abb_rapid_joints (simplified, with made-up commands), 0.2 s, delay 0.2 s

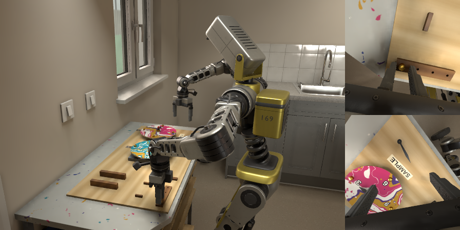R joints 112 47 -123 99 -77 72 -27, 458 -243 140, 0 0 -100, -96 28 0, 110. L joints 89 104 -117 131 71 -69 -136, 235 397 39, 0 0 -100, 23 -97 0, 27. Torso joints 430. Base. Camera -228 1180 651, 45 -84 -30, -88 -47 1
T_ROB_R: MoveAbsJ [112.1,46.8,-123.0,99.4,-77.2,71.8,-27.3], v10, fine, tool0;
T_ROB_R: g_MoveTo 110.0;
T_ROB_L: MoveAbsJ [88.8,104.1,-116.6,130.9,71.2,-69.1,-136.2], v10, fine, tool0;
T_ROB_L: g_MoveTo 26.5;
Set_torso [429.9];
Set_base [0.0,0.0,0.0];

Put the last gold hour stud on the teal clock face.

T_ROB_L: MoveAbsJ [87.9,103.2,-117.7,130.2,70.1,-67.3,-135.5], v30, fine, tool0;
Set_base [0.0,-0.1,0.0];
